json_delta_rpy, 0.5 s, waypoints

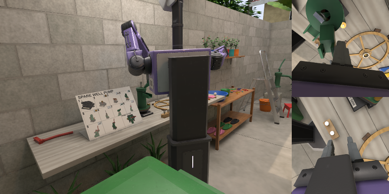R 381 -58 959, -11 49 -87, 98 21 0, 36. L 480 104 1076, 0 1 -100, 93 -36 0, 0. Base. Camera -929 364 1282, 96 -16 -23, -17 -98 -5

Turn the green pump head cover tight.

{"right": {"position": {"x": -0.2, "y": 0.4, "z": 0.2}, "rotation": {"roll": 0.0, "pitch": -0.1, "yaw": 0.0}}, "left": {"position": {"x": -81.7, "y": 20.0, "z": -1.2}, "rotation": {"roll": -0.1, "pitch": 0.2, "yaw": 0.0}}}
